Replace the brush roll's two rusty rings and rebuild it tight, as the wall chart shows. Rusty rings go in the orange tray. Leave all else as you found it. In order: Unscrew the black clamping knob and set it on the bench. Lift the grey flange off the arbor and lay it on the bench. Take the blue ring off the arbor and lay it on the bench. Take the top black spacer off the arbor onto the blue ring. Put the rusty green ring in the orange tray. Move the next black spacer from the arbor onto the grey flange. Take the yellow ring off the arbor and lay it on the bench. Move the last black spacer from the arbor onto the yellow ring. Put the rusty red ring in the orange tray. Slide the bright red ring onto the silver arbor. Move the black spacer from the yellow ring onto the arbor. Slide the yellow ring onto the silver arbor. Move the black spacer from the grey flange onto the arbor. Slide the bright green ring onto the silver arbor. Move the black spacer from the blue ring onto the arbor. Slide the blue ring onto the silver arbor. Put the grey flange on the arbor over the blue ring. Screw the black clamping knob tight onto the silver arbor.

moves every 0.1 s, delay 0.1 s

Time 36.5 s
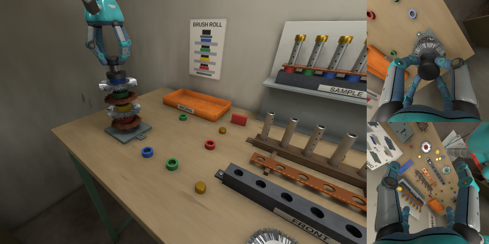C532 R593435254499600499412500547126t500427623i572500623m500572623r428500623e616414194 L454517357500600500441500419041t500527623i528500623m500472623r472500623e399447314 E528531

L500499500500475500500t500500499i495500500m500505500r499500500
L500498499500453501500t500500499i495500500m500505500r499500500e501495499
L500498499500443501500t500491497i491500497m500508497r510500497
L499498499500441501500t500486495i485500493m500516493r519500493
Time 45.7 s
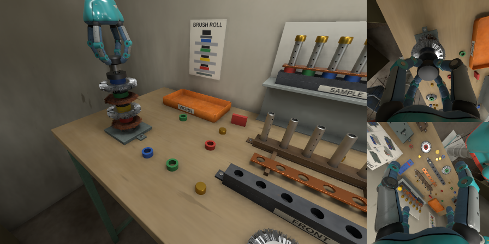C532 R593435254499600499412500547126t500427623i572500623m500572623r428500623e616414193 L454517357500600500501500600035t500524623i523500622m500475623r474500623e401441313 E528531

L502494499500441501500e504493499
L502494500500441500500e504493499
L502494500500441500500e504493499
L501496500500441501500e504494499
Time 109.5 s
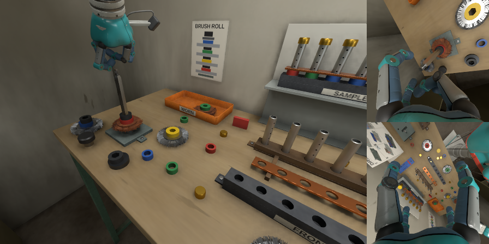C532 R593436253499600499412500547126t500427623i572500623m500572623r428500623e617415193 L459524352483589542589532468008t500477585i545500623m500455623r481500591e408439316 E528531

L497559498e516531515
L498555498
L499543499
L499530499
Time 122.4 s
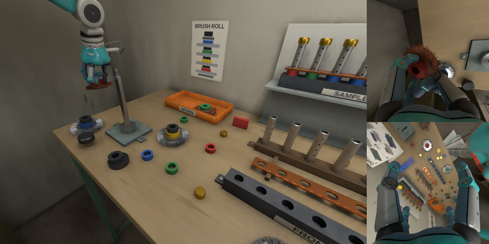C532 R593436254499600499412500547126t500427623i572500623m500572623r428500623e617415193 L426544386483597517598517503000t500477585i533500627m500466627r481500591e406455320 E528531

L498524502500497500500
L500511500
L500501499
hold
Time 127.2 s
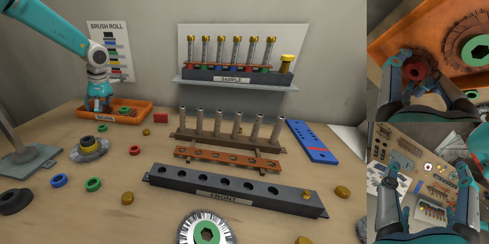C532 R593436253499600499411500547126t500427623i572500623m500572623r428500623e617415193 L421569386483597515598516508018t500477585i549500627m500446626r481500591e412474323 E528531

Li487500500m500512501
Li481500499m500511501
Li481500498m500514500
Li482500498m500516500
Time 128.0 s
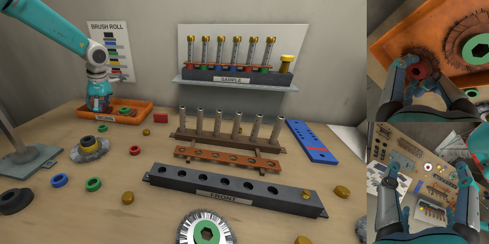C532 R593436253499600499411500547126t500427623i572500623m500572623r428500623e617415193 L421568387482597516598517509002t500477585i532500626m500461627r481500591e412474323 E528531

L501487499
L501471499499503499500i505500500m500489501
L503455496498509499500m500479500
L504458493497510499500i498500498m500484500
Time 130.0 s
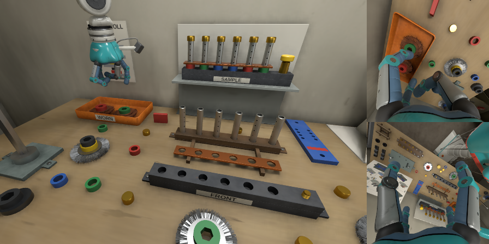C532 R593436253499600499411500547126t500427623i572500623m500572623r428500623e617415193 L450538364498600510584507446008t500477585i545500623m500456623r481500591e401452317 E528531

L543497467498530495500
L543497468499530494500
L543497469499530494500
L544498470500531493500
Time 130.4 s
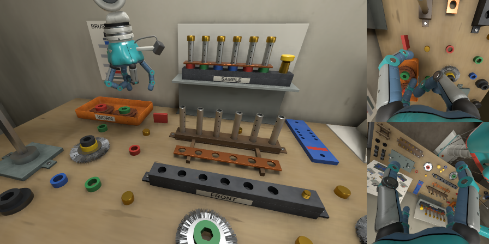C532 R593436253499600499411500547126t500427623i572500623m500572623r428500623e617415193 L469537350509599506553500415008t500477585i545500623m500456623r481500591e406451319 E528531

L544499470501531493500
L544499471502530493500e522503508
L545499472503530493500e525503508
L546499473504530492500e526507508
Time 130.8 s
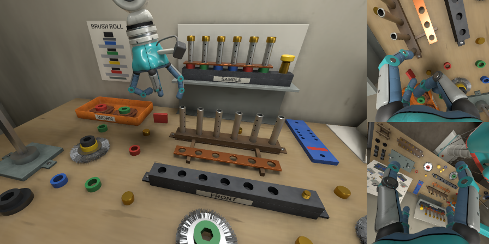C532 R593436253499600499411500546126t500427623i572500623m500572623r428500623e617415193 L489537338520598501509499400008t500477585i545500623m500456623r481500591e414453322 E528531

L546500472504529492500e527508507
L547499473505528492500e531507506
L548499474506527492500
L549499474506525492500
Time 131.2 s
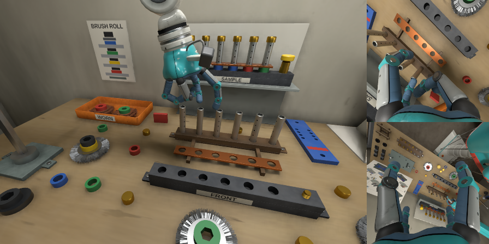C532 R593436253499600499412500547126t500427623i572500623m500572623r428500623e617415193 L510537326530595497466507406008t500477585i545500623m500456623r481500591e427455325 E528531

L549500474506524492500
L550502473506522492500
L550508473506520493500e542513497
Re500499500 L546516475506518493500e543517494
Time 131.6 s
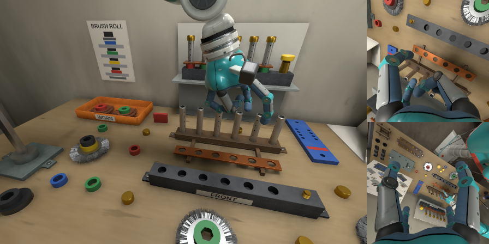C532 R593436253499600499411500547126t500427623i572500623m500572623r428500623e617415193 L531538315539592493438520424008t500477585i545500623m500456623r481500591e443460326 E528531

L536528481506516494500
L525535487504512495500
L513531494503508497500
L504521498502504498500
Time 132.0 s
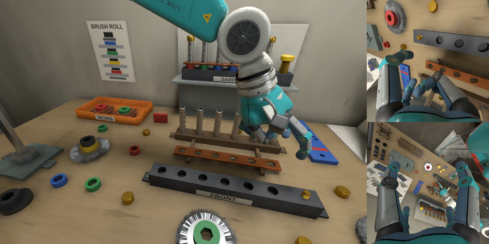C532 R593436253499600499411500547126t500427623i572500623m500572623r428500623e616415193 L546551308543590491425530441008t500477585i545500623m500456623r481500591e458470323 E528531

L500510499
hold
hold
hold
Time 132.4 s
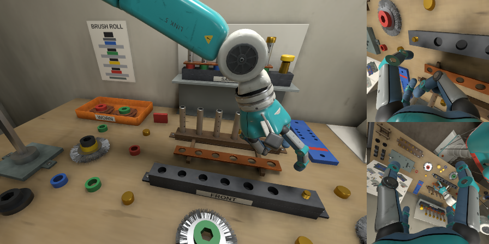C532 R593436253499600499411500547126t500427623i572500623m500572623r428500623e617415193 L546555308544589491424532443008t500477585i545500623m500456623r481500591e460475322 E528531

B500500495
B500500482
L500498499500501500500 B500500465
B500499450
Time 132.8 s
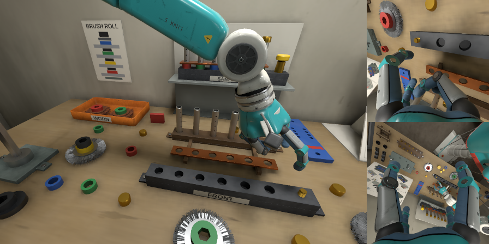C532 R593436253499600499411500547126t500427623i572500623m500572623r428500623e617415194 L546555308544589491424532443008t500477585i545500623m500456623r481500591e458475322 E528531

R500499497 B500497440
R501499499 L501499500 B500496434
R501499500 B500494431
B500492434
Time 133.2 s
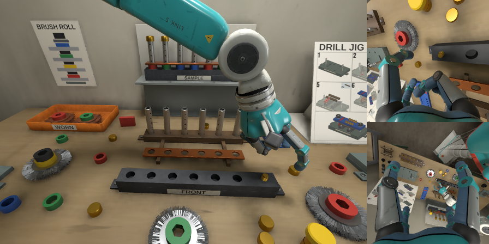C532 R594436253499600499412500547126t500427623i572500623m500572623r428500623e617415196 L547555308544589490424532444008t500477585i545500623m500456623r481500591e457475321 E528531

B500489442
B501487452
B502485464
B502484481
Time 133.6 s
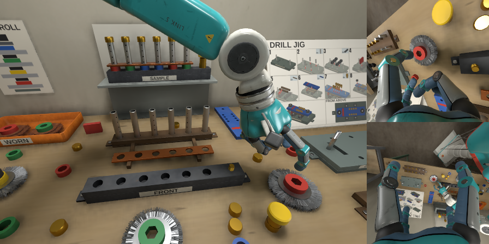C532 R594436253499600499411500547126t500427623i572500623m500572623r428500623e617415195 L547555308544589490424532444008t500477585i545500623m500456623r481500591e458475322 E528531

R500499501
R498498500 L498499500
R498498498 L498498499
hold
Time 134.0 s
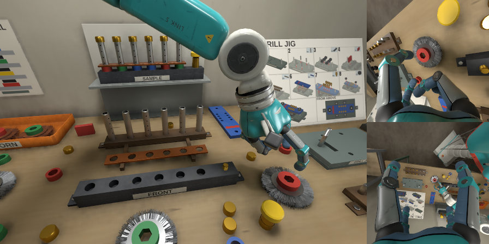C532 R594436253499600499411500547126t500427623i572500623m500572623r428500623e617415193 L547555308544589490424532444008t500477585i545500623m500456623r481500591e460475322 E528531

hold
hold
hold
L500500499 B500500500
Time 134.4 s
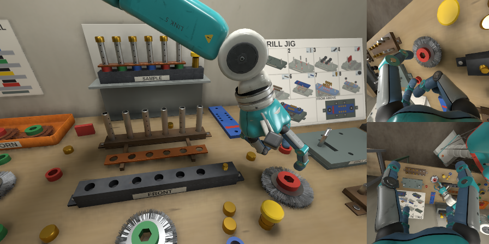C532 R594436253499600499411500547126t500427623i572500623m500572623r428500623e617415193 L546555308544589490424532443008t500477585i545500623m500456623r481500591e460475322 E528531

L504507497500501500500
L508515494500502500500
L510519495501502500500
L510518496501502499500
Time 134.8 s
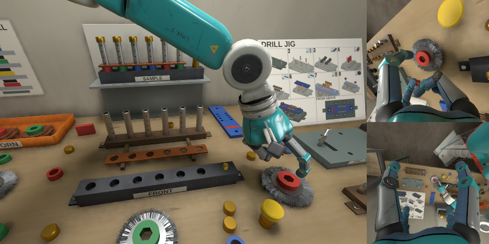C532 R594436253499600499412500547126t500427623i572500623m500572623r428500623e617415193 L549560307544589489423531445008t500477585i545500623m500456623r481500591e462478322 E528531

L505510497
L501502498500501500500
hold
hold
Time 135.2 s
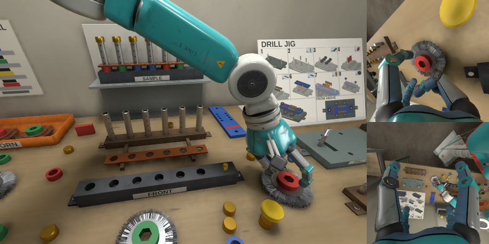C532 R594436253499600499411500547126t500427623i572500623m500572623r428500623e617415193 L551564306544589489422532447008t500477585i545500623m500456623r481500591e465482320 E528531

hold
L499505499
L499511499
L499513499
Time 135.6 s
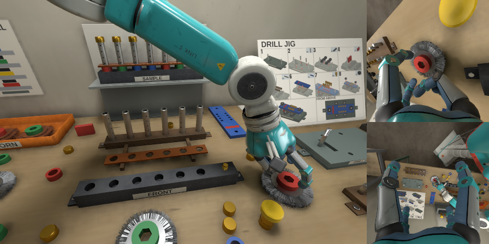C532 R594436253499600499411500547126t500427623i572500623m500572623r428500623e617415193 L551566306544589489422532447008t500477585i545500623m500456623r481500591e465482319 E528531

L499511499
L499509499
L500507499
hold
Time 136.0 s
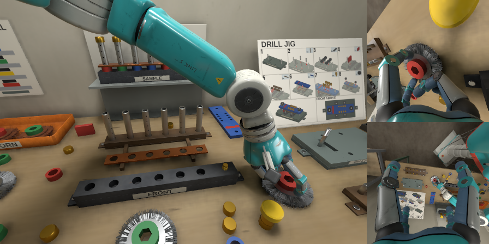C532 R594436253499600499411500547126t500427623i572500623m500572623r428500623e617415193 L551571306544589489422532447008t500477585i545500623m500456623r481500591e465486318 E528531

hold
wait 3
L499499499
hold
hold
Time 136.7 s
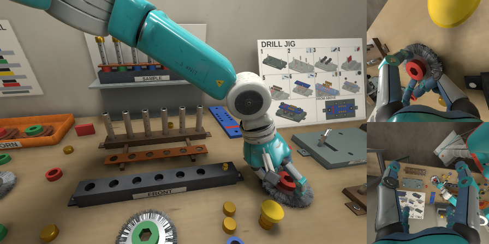C532 R594436253499600499411500547126t500427623i572500623m500572623r428500623e617415193 L551571306544589489422532447008t500477585i545500623m500456623r481500591e466487318 E528531

hold
Li485500500m500513501
Li487500501m500512502
Li487500501m500512501
Li487500500m500513500
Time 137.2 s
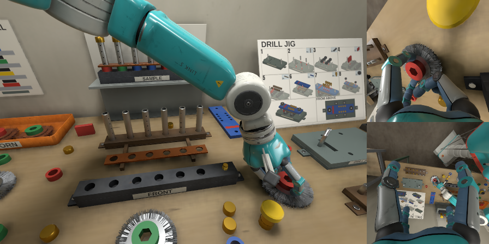C532 R594436253499600499411500547126t500427623i572500623m500572623r428500623e617415193 L551571306544589489422532447002t500477585i536500624m500462624r481500591e466487318 E528531

Li487500499m500515499
Li486500498
hold
Lm500512498
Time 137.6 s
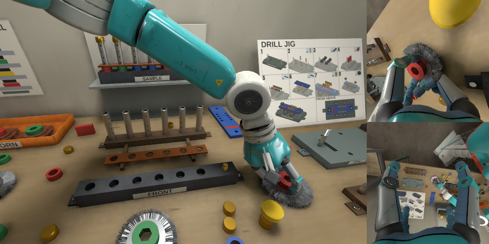C532 R594436253499600499411500547126t500427623i572500623m500572623r428500623e617415193 L551571306545589489422533447000t500477585i532500626m500465626r481500591e466487318 E528531

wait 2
L499494500
L498485500
L497471500499496502500
L492461500498491504500
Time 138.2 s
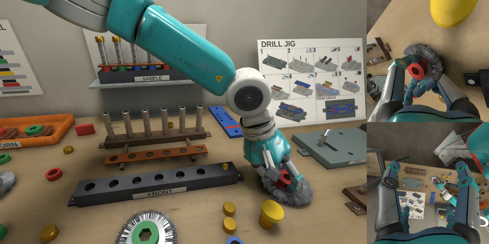C532 R594436253499600499411500547126t500427623i572500623m500572623r428500623e617415193 L551568306544589489422532447000t500477585i531500626m500464626r481500591e465485319 E528531

L482454504498486505500
L472452508498481507500
L462457512497477508500
L456464515497474508500
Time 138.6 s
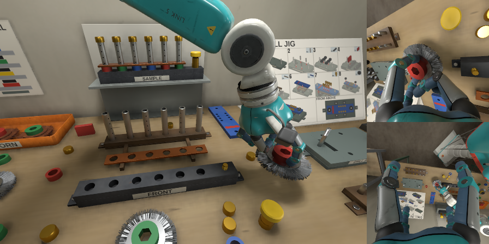C532 R594436253499600499411500547126t500427623i572500623m500572623r428500623e617415193 L543551308539592495432525431000t500477585i531500626m500464626r481500591e459470323 E528531

L452471517498472509500
L452474517498470508500e467471502
L454477516499469507500e469475500
L456478516500468507500e471477498
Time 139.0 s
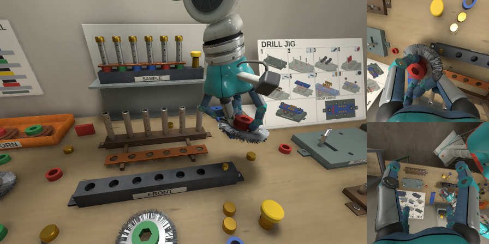C532 R594436253499600499411500547126t500427623i572500623m500572623r428500623e617415193 L524538315528596505463516408000t500477585i531500626m500464626r481500591e445456325 E528531

L458479516502468506500e475479496
L460479516503468505500
L460479517503468504500
L460480518504468503500
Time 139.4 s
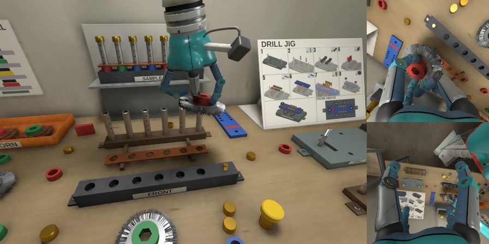C532 R594436253499600499412500547126t500427623i572500623m500572623r428500623e617415193 L505529323515597518508517402000t500477585i531500626m500464626r481500591e433447324 E528531

L459480519506468502500
L459479520507469501500
L459479522508470501500
L458479523508471500500e472488488
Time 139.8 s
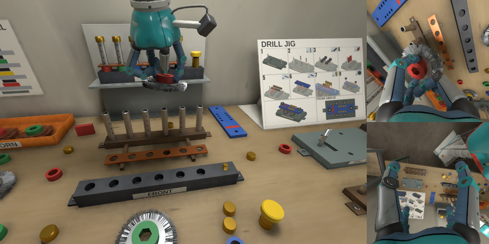C532 R594436253499600499411500547126t500427623i572500623m500572623r428500623e617415193 L487521331502596529552524418000t500477585i531500626m500464626r481500591e420442321 E528531

L456480524508473499500
L456481525508475498500
L457485524508479499500
L460490522507483499500
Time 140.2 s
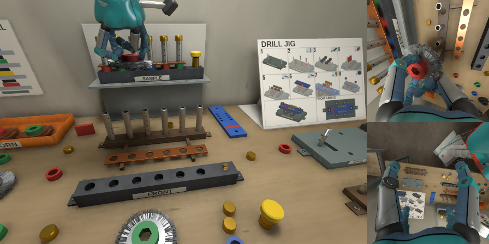C532 R594436253499600499411500547126t500427623i572500623m500572623r428500623e617415193 L468513342490592538580530448000t500477585i531500626m500464626r481500591e407438315 E528531

L471499516505489499500
L483506509503494499500
L493506504
L498501500501499501500
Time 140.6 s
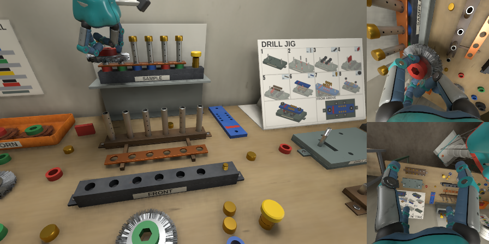C532 R594436253499600499411500547126t500427623i572500623m500572623r428500623e617415193 L455512350484589542588532466000t500477585i531500626m500464626r481500591e398440311 E528531

L500498499
hold
hold
B500500505
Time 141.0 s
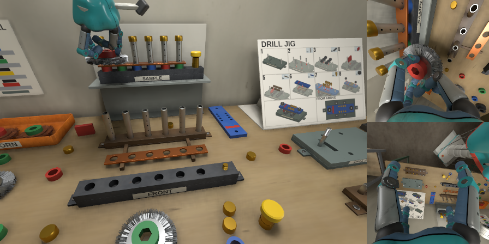C532 R594436253499600499411500547126t500427623i572500623m500572623r428500623e617415193 L455513350483589542589533467000t500477585i531500626m500464626r481500591e398440312 E528531

B500500514
B500500526
L498498498 B500501538
R498498499 B500502546
